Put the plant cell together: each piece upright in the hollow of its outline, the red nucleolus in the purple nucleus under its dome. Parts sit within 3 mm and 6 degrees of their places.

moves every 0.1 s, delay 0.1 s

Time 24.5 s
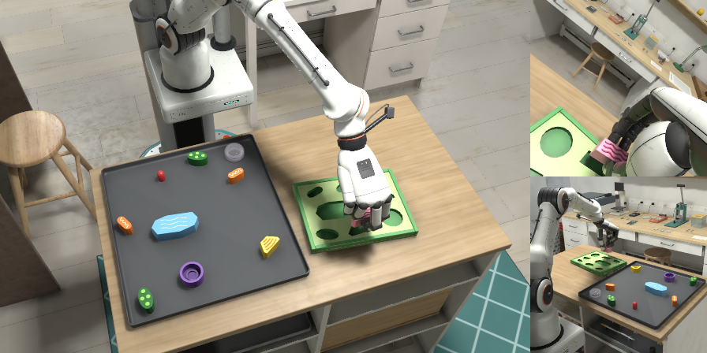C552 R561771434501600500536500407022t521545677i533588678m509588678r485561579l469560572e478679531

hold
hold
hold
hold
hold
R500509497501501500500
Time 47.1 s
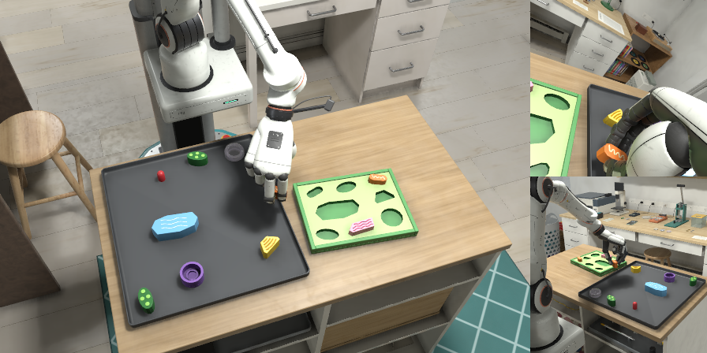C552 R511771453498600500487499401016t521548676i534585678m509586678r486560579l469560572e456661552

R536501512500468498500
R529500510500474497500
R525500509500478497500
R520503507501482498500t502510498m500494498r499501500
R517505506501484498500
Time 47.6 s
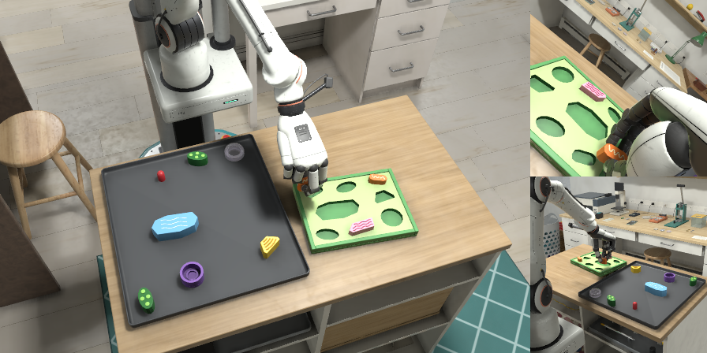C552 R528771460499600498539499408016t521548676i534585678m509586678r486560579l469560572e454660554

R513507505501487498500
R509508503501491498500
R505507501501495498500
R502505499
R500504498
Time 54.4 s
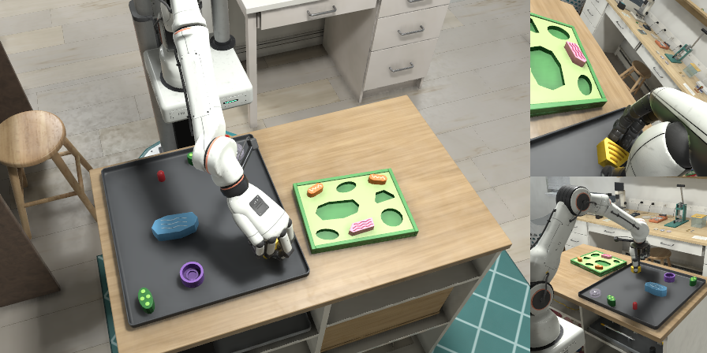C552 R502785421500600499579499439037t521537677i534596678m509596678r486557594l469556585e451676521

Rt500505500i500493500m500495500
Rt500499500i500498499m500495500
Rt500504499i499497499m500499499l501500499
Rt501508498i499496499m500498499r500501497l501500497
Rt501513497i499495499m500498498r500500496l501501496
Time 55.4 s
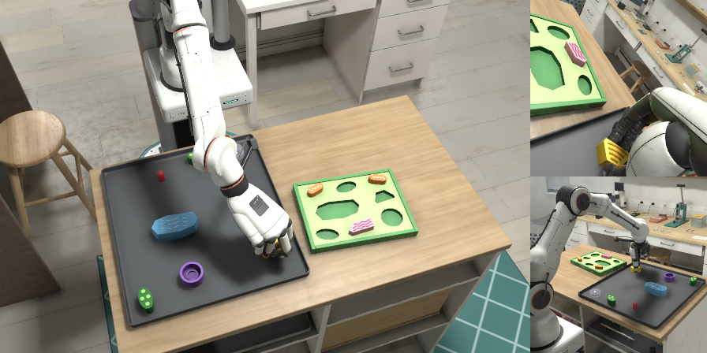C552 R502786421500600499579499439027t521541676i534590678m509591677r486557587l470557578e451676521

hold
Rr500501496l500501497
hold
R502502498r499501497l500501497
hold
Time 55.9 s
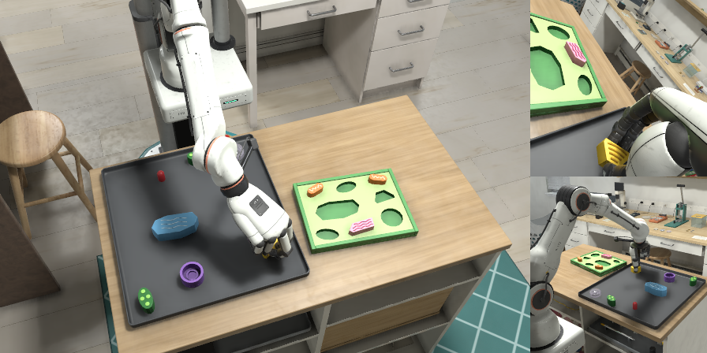C552 R502786421500600499579499439027t521541676i533590678m509591677r486558582l470559574e451676521

Rr499502498l500501498
hold
hold
R500491498r500502499
R501480499
R507471502500502500500
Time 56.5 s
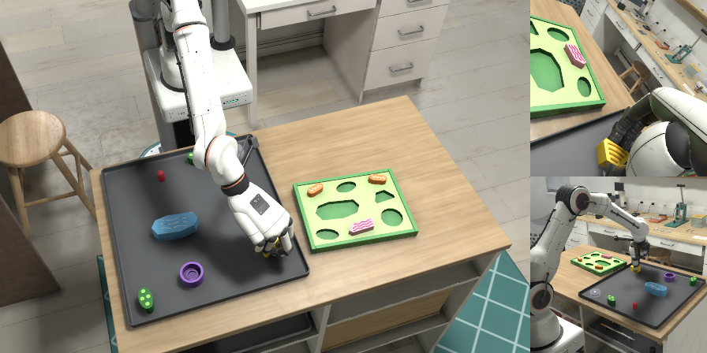C552 R503783421500600499579499439027t521541676i533590678m509590677r486561580l469560572e451675521

R516470506500503500500
R529477511500506500500
R538490516501508501500
R543499519501508501500
R544500519500508500500
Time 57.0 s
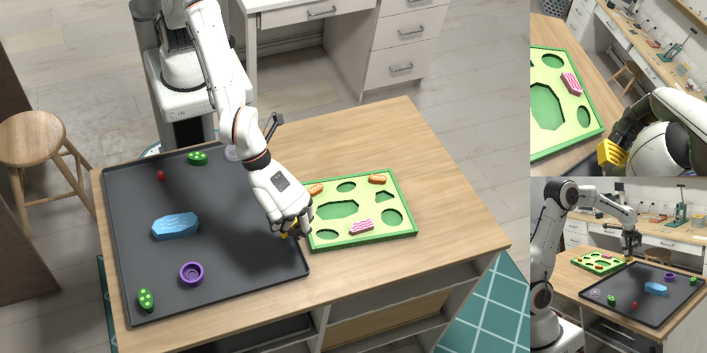C552 R516771428500600500573500431027t521541676i533590678m509590677r486561579l469560572e454670530

R542500518500508500500
R539500517500508500500
R536501516499508500500
R536501516500507499500
R536501515500507499500
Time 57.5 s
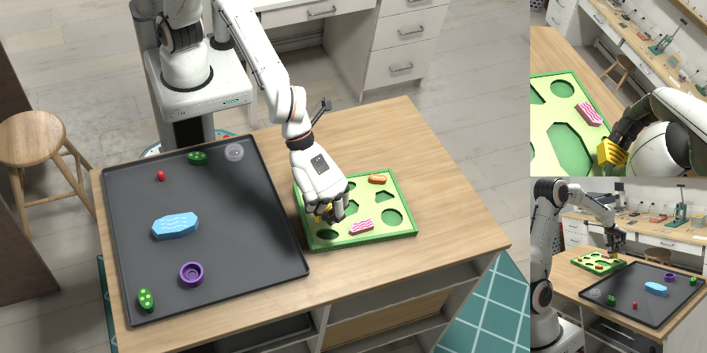C552 R538771439500600499561500421027t521541676i533590678m509590677r486561579l469560572e462669536

R537501515500507500500
R541501518500508500500
R543501519500509500500
R547503521500510500500
R549504521500510500500t502511498
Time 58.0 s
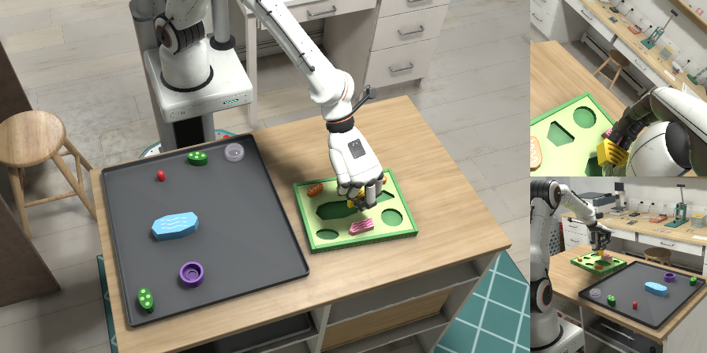C552 R560771450500600500548500412027t521541676i533590678m509590677r486561579l469560572e471671539

R544507519500509500500
R534508514499507500500
R521507508
R510505503500501499500
R503503500
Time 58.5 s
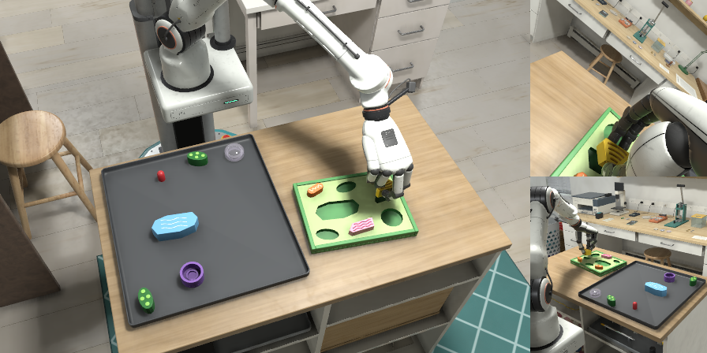C552 R578774459500600499536499407027t521541677i534590678m509590677r486561579l469560572e484677541

hold
hold
hold
R500508497501500500500
R500514497501499500500
R500516498
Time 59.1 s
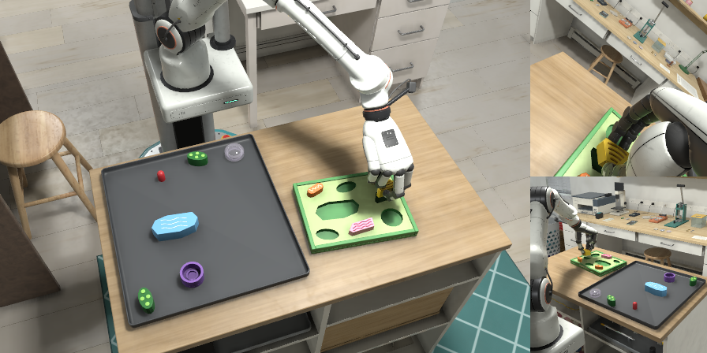C552 R579776460500600500536500407027t521541677i534590678m509590677r486561579l469560572e485678540

R500512499
R500510498
R500509498
R500506498
hold
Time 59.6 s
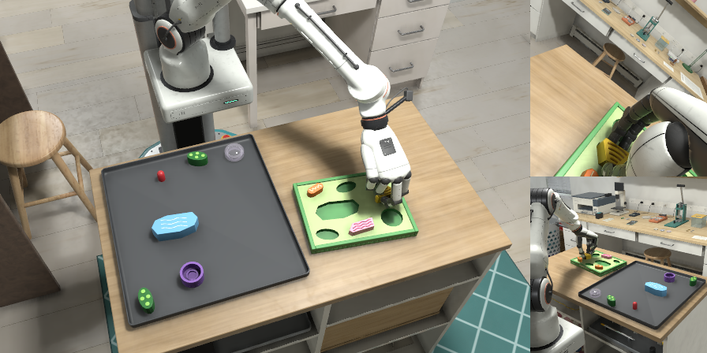C552 R578782460500600500537500407027t521541677i534590678m509590677r486561579l469560572e486680539

hold
Rt501508498i500496499m499497499
Rt500503500i500499500m500499500
Rt500499500i500501500m500501500
Rt500499500i500501500
Rt500498500i500502500m500502500
Rt500498500i500503500m500503500
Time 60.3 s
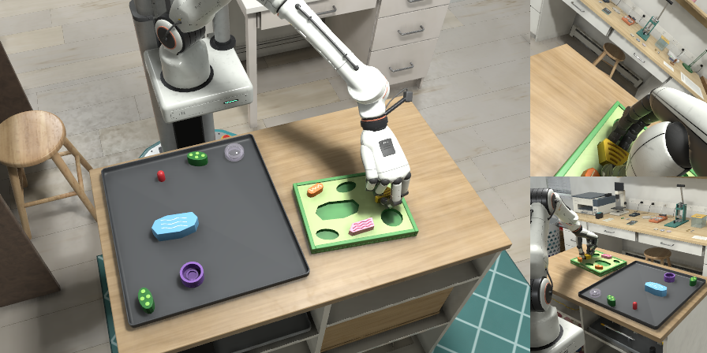C552 R578782460500600500537500407030t521540677i534591678m509592678r486561579l469560572e486680539

Rt500497500
Rt500498500i500503500r500499502l500499502
Rt500499500m500501500r500496505l501498505
Rr500496506l500498504
R501500498r500498509l501498507
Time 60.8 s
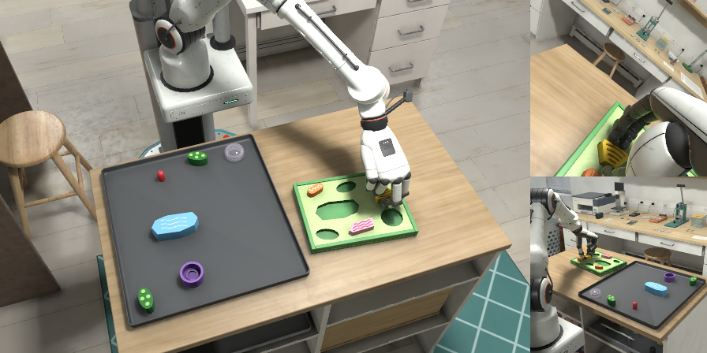C552 R578782460500600500537500407036t521537677i534595678m509595678r486560582l469559574e486680539

R501494498r500499507l500500505
R499487498r500500506
R496481499500503500500t500501500l500500502
R491479500500508500500t501500500i500501500m500501500r500500503l500500502
R481485503501516500500
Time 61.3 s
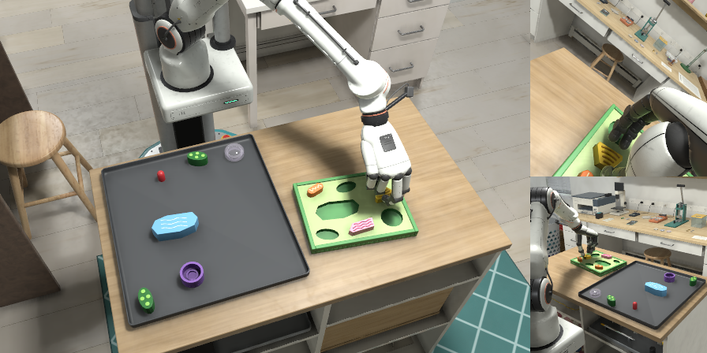C552 R578777460501600500535500406037t521537677i534596678m509595678r486557592l469557581e484678540

R471493505501524500500t500499500l501499501
R460499507500532501500l501499501
R454501509500538501500
R449501510500542501500l501499501
R446502510501544502500
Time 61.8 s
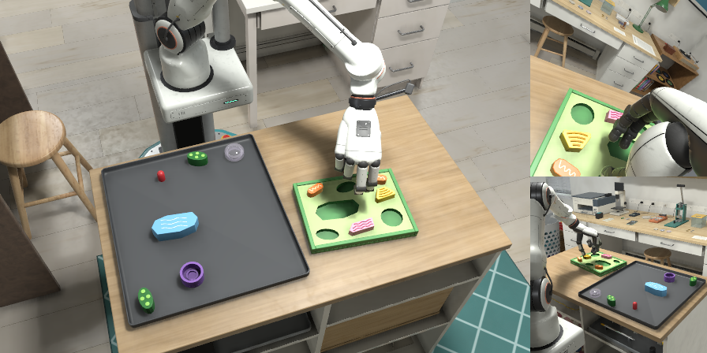C552 R560772464503600500485500401038t521536677i534596678m509596678r486557594l470556583e480673546

R443502511502546502500
R441502512502548503500l500500501
R440502512502549503500
R440503512502550502500
R441503512502549502500
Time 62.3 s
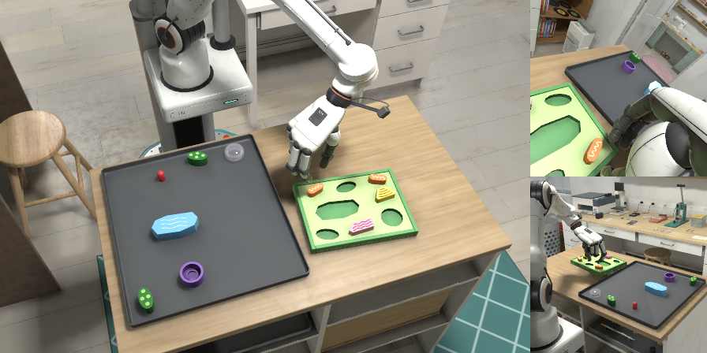C552 R529772470503600498414502449038t521536677i534596678m509596678r486557594l470556585e477672545

R439503512502549502500
R440503512502549502500
R440502513503550502500
R440502513503549501500
R439502512502549501500
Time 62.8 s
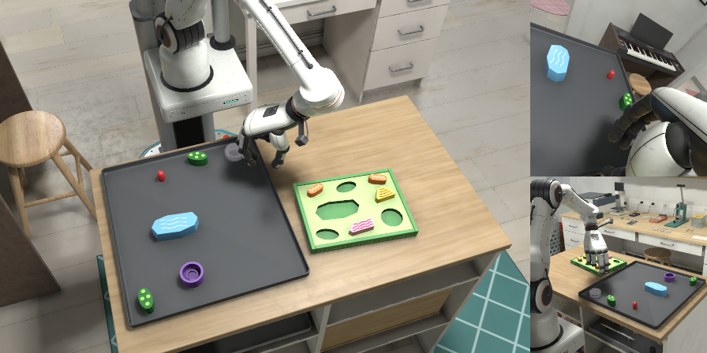C552 R496772477502600498408503539038t521536677i534597678m509596678r486557594l470556585e468670538

R440501512502549501500
R440501513502549501500
R443502512502546501500
R451502510502540501500
R464501507501530500500
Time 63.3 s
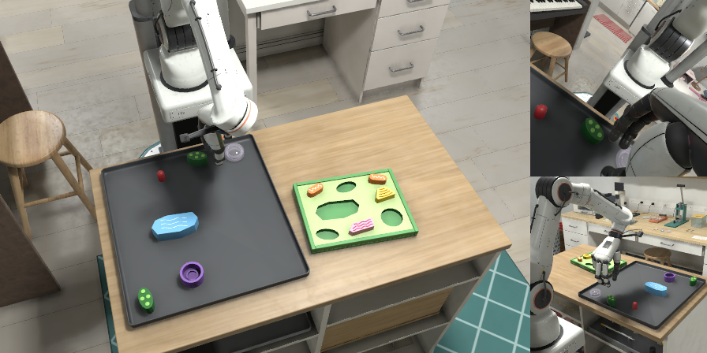C552 R464772484500600498474502596038t521536677i534597678m509596678r486557594l470556585e450665537

R478501504501518500500
R489501501501509501500
hold
hold
hold
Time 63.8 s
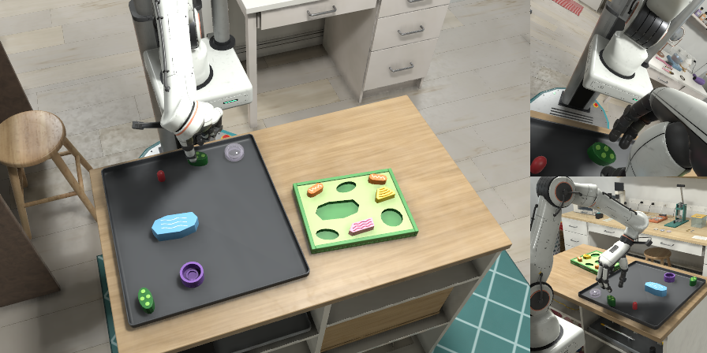C552 R452772486500600500506500600038t521536677i534597678m509596678r486557594l470556585e443664539

R500511504
R500521509
R501525510500499500500
R500524507
R500520503
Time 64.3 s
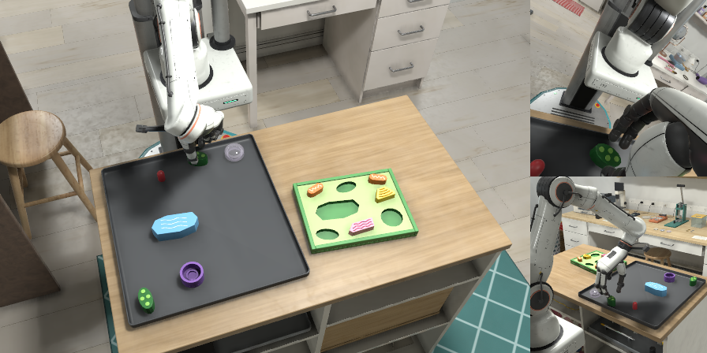C552 R452779490499600500505500600038t521536677i534597678m509596678r486557594l470556585e443664538

R500516500
R500509498
R500503498500500499500
hold
Rt500504500i500496500m500497500
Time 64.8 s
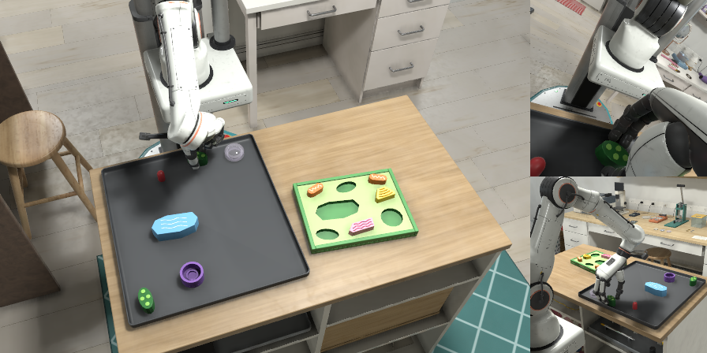C552 R452786491500600500505500600038t521536677i534597678m509596678r486557594l470556585e444665536

Rt500509500i500490500m500492500
Rt500502500i500498500m500499500
Rt500506499i499497499m500497499r500500498l500500498
Rt500502499i499497499r500500499l501500500
Rt501506498i500494499m500496499r500500498l500500498
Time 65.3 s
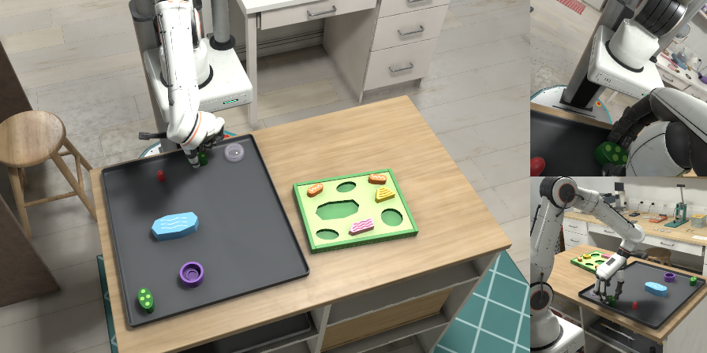C552 R452786491500600500505500600029t521541677i534592678m509592678r486557594l470556585e443665536

Rt501509498i500493499m500495499r500500496l501501496
Rt501511498
Rr500500496l501501496
Rr500500496l501501497
Rr500501496l500501497
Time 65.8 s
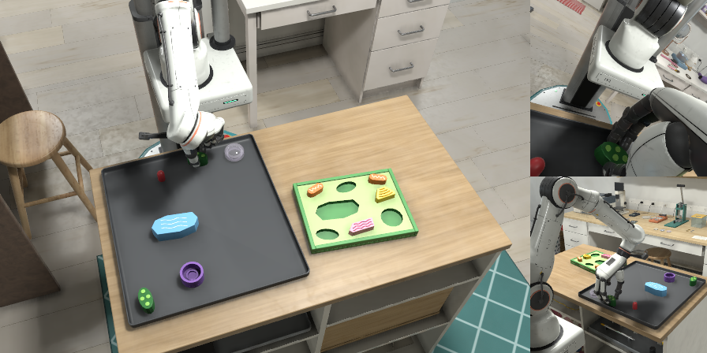C552 R452786491500600500505500600025t521543677i534589678m509590678r486557589l470557580e443665536

Ri499494498r500501496l500501497
Rr500501496l500501497
R500500498
R500492498m499496499r499501497l500501497
R501481498500499500500
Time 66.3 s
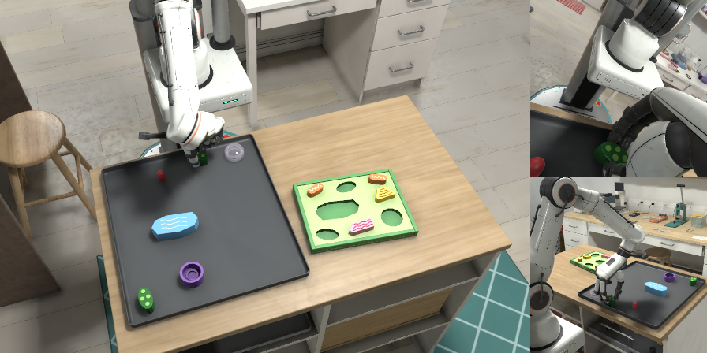C552 R452786491500600500505500600025t521543677i534589678m509590678r486558583l470558575e443665536

R504472497500493500500r499502498l500501498
R510469495501486500500
R519478491501474501500
R527490487501463501500r500502499
R533498484501455501500
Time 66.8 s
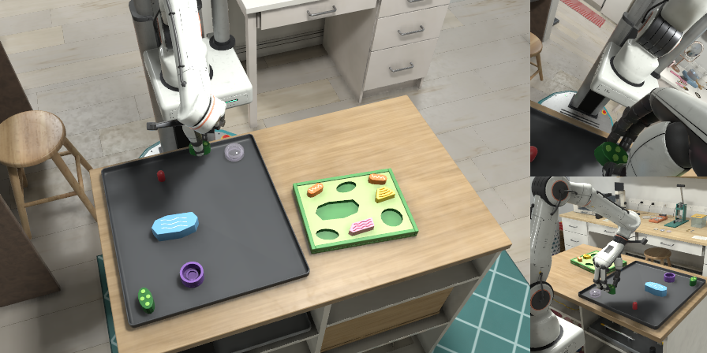C552 R457772490501600499482501598025t521543677i534589678m508590678r486559580l469560573e446663542

R537501482500450501500
R540502480500450501500
R543501479500449500500
R545502478500449500500
R548501478499449500500
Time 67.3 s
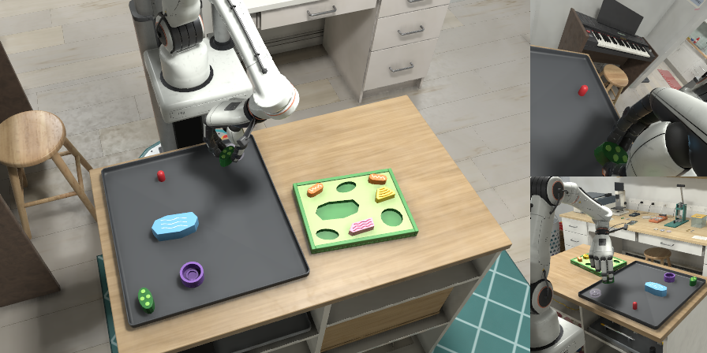C552 R477771481500600501411500545025t521543677i534589678m508590678r486561580l469560572e459665542

R551501478499450499500
R553501480499450499500
R556501481499449499500
R558500483499449498500
R560500486499449498500
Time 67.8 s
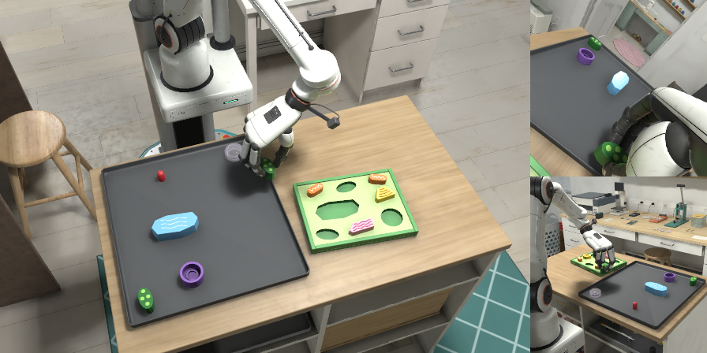C552 R505772471498600501412499452025t521543677i534589678m508590678r486561580l469560572e466665548

R559501489499451498500
R560501492499451497500
R557501495500453497500
R553502498500456497500
R547504499499461497500
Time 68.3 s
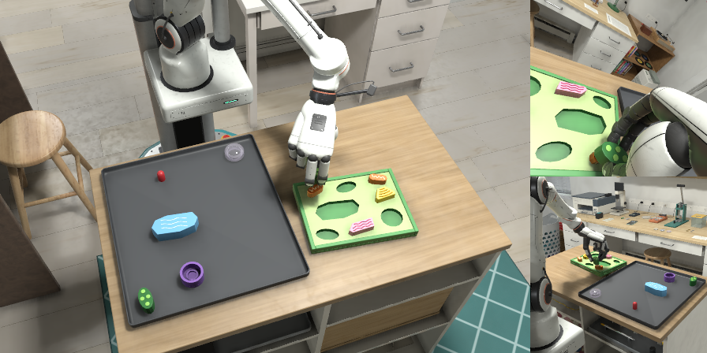C552 R537772466497600501486500401025t521543677i534589678m508590678r486561580l469560572e466664552

R536506500499470496500
R525507500500479496500
R513506499500488497500
R505505498500495498500
R501504498
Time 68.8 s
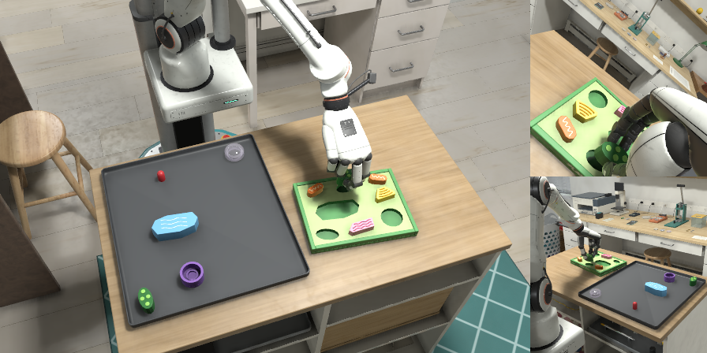C552 R554774467499600499536500407025t521543677i534589678m508590678r486561580l469560572e468666549

hold
hold
hold
R500507498501500499500
R501514498
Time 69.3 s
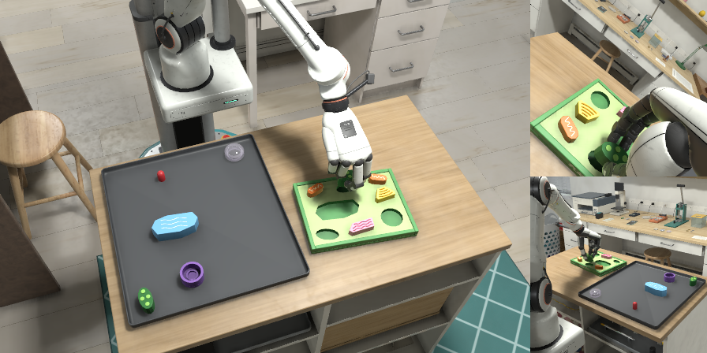C552 R555775467500600499537499407025t521543677i534589678m508590678r486561580l469560572e468666549

R500515498
R500511499
R500509498
R500509498
R500506498
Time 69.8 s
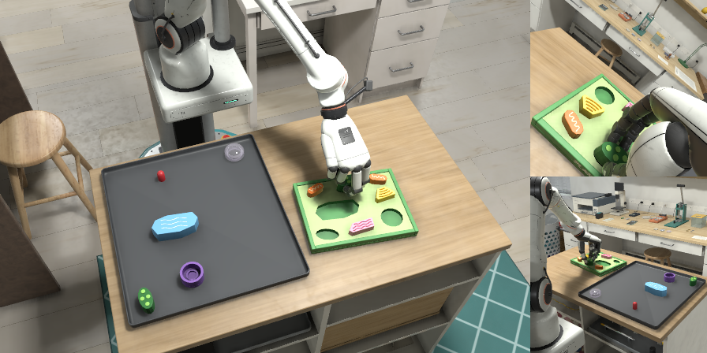C552 R555782467501600500537500407025t521543677i534589678m508590678r486561580l469560572e470667547

hold
hold
Rt501507498i499495499m500497499
Rt500502500i500498500m500499500
Rt500499500i500501500m500501500
Rt500499500i500501500
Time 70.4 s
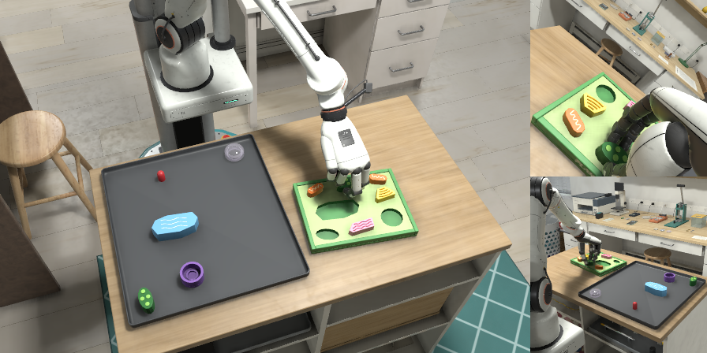C552 R555782467501600500537500407026t521542677i534589678m509590678r486561580l469560572e470667547

Rt500498500i500502500m500502500
Rt500498500i500503500m500503500
Rt500497500m500503500
hold
hold
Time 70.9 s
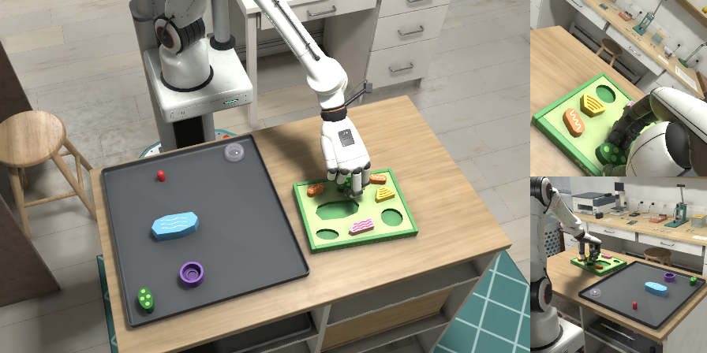C552 R555782467501600500537500407032t521539677i534593678m509594678r486561580l469560572e470667547

hold
R500500499
R500494498r501500500l499500500
R499487497i500501500r501499502l500497503
R493480494501502500500t501501500r501497509l500498504
R485478488501506500500t501499500i499503500m500502500r499499507l502497508
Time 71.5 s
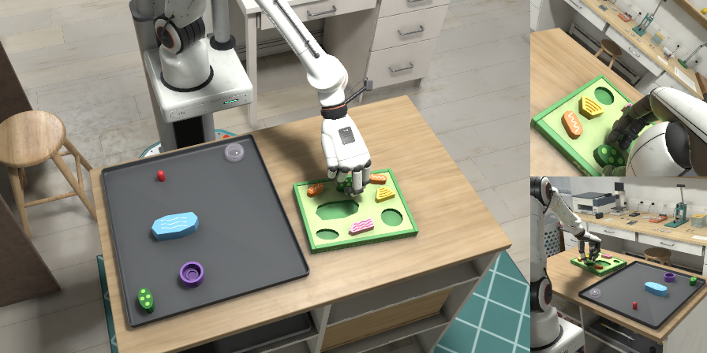C552 R555779467501600500537500407035t521538677i534593678m509594678r487561580l468559573e469667548

R472484479500510500500t500498500r499499504l501499504
R460493471500514500500t500498500r499498505l502497505
R452499467500518500500l501499504
R448501464500520501500r500498504
R445501462500520501500r500500503
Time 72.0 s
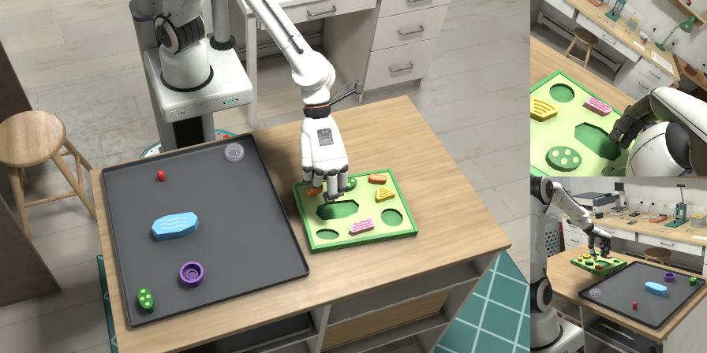C552 R538772455502600500516500401039t521536677i533596678m509596678r486557590l470555582e463664548

R446501462500520501500l500501502
R445501461500520501500r500501502
R446502462500520502500l500500501
R446502463499520502500
R447502463499520502500
